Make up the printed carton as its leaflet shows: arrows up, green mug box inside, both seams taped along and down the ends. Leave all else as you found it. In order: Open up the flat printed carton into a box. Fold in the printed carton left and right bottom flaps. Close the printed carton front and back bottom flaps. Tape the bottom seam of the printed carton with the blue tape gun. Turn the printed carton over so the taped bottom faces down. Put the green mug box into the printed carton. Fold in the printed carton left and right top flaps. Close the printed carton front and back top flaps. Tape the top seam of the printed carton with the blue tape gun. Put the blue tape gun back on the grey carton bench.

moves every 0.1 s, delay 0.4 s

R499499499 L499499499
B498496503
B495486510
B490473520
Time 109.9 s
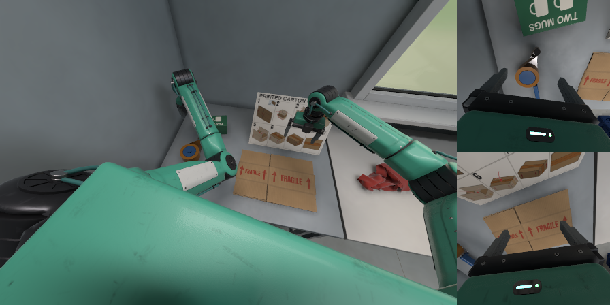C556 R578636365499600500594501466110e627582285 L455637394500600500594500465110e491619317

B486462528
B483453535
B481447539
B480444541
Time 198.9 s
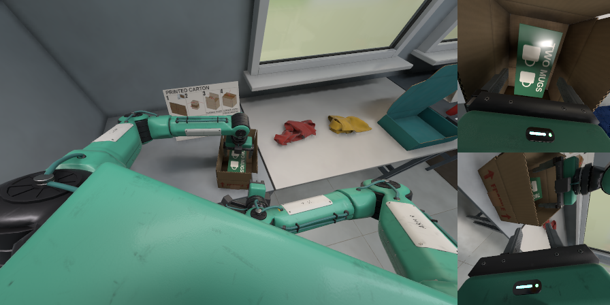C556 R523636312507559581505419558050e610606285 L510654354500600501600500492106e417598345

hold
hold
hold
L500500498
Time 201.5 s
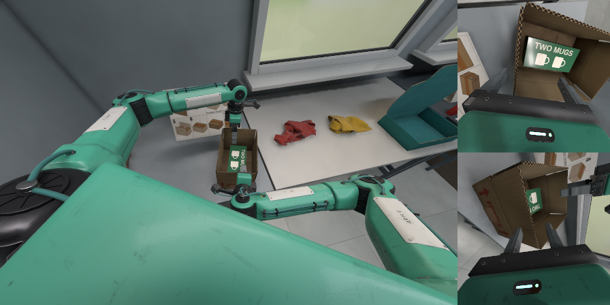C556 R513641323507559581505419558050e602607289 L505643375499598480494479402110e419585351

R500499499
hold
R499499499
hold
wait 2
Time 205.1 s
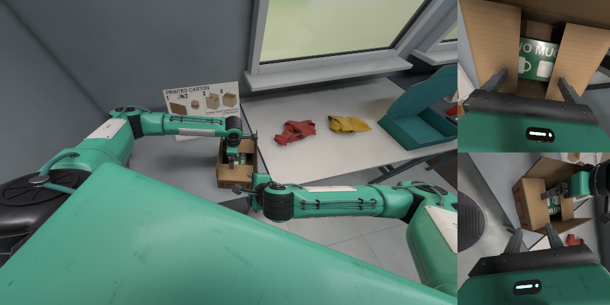C556 R520638311477581554506446584050e625596280 L503662355500600501492501400110e412594345

R520497544483497510500
R519506549484497510500
R518514550485498509500
R516523549490500505500
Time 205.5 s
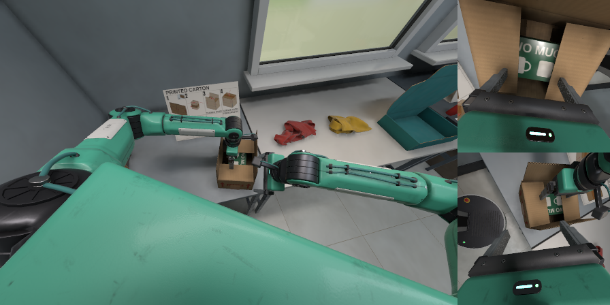C556 R526630318463587532506468595110e636582275 L503662355500600501492501400110e412594345

R513528547495502502500
R507529540498503501500
R502526530
R498517516500501500500
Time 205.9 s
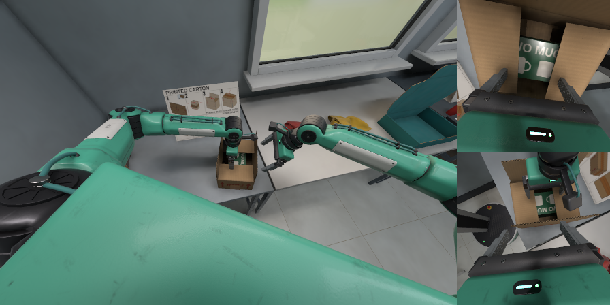C556 R535632339450586507505494600110e636579277 L503662355500600501492501400110e412594345

R495508506
R486500502
R477497501
R472500501e484501514
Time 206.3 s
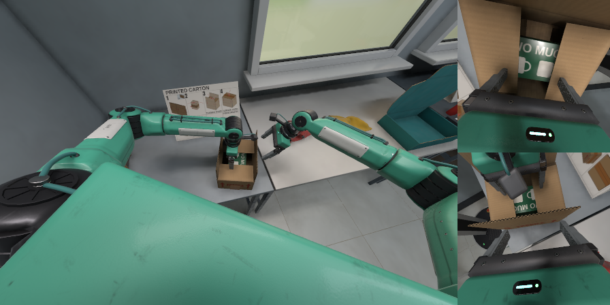C556 R538644358447585504507500600110e627586284 L503662354500600501492501400110e412594345

R470505501e482503514
R471511501e480507512
R474515501500500501500e481510509 L500499498
R483510500 L498487498
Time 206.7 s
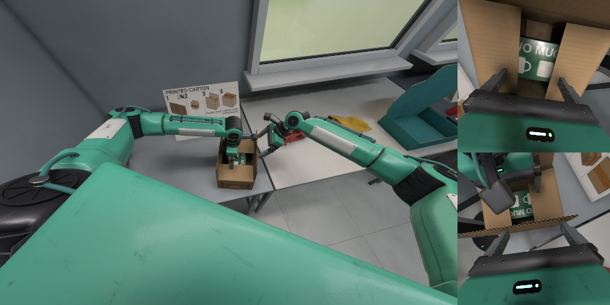C556 R532646360447585504508500600110e622588288 L503662354500600501492501400110e412594345

L496472498e496486505
L494456500
L493447500
L492453499499500496500
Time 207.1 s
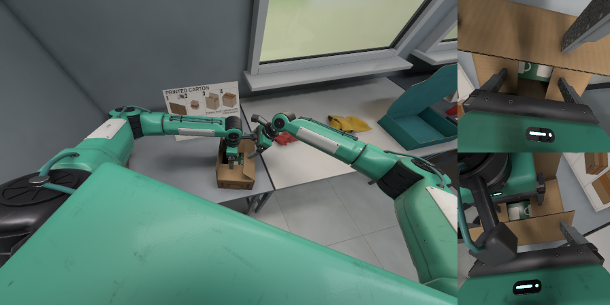C556 R521650361447585504507500600110e614589292 L503661354500600501492501400110e411594345

L491464498499500491500
L485472498499500488500
L478479497499500488480
L472489495499500487500
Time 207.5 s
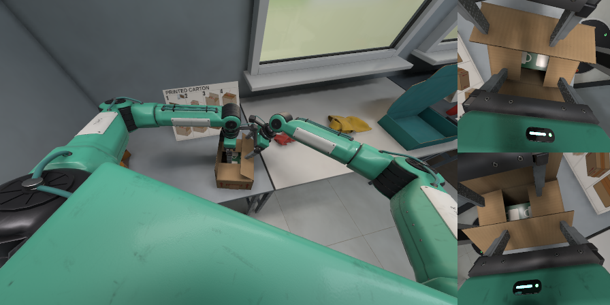C556 R519650361447585504507500600110e613590293 L501644354500600501492501400110e408586347

L470498494498500487500
L471507495498500487500
L476515495499500487500
L484522495499500488500
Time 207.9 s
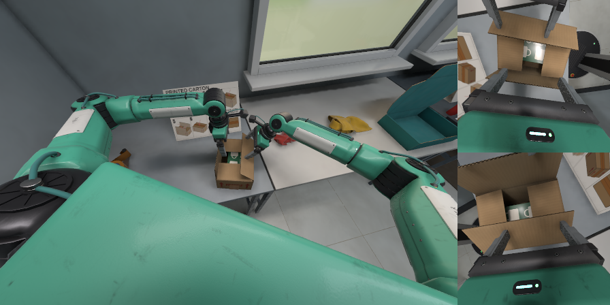C556 R519650361447585504507500600110e614590293 L494631353516599499492501400106e393580342

L492527495499500489500
L500526497499500491500
L506520498499500493500
L515509497500500496500e507507506
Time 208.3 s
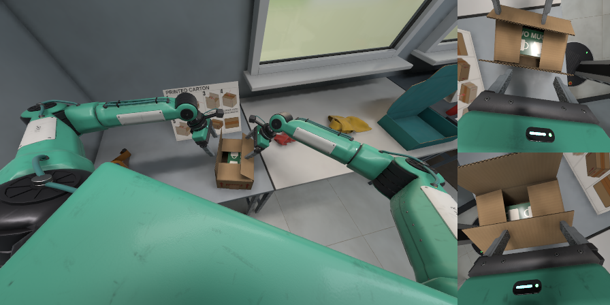C556 R520650361447585504507500600110e614590293 L482634351536593497492500400090e373577327

L521499496
L526498497
L529502496
L530510496
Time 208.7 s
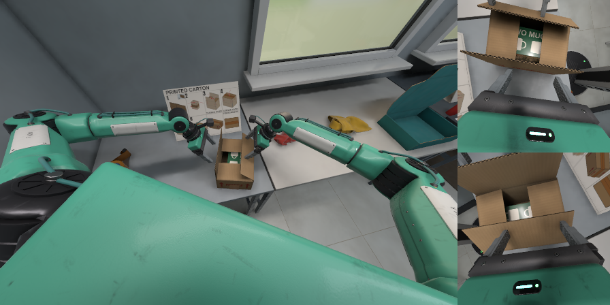C556 R520650361447585504507500600110e614590293 L481645350549587496492500400090e369579321

R498502498 L528517496
R494509498 L522521496
R490516499 L515522496
R491518499 L508519497
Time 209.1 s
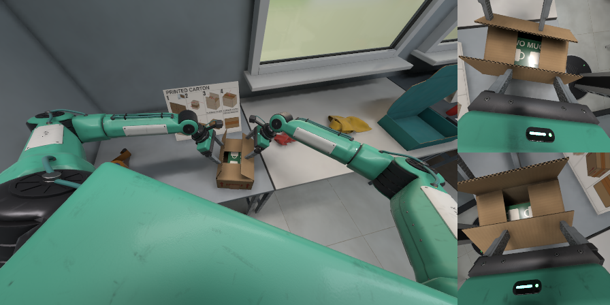C556 R520650361447585504507500600110e614590293 L490645350549587496492500400090e376583327

R494516498 L503516497
R496511498502501499500 L501514498
R497507498504499499500 L500511498
R492502498506489500500 L500507498
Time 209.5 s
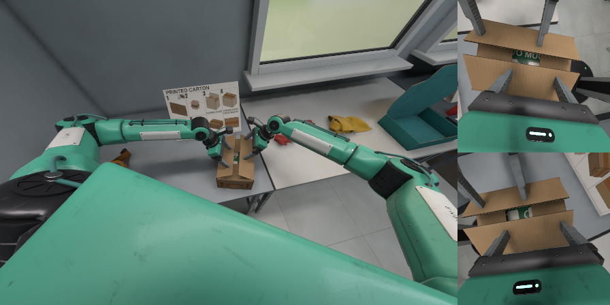C556 R517654362447585503507500600110e612592294 L500654349549587496492501400090e383591330

R487501498507478500500
R485502497504474500500
R486503497500475500500
R491505497497483499500 L499502498
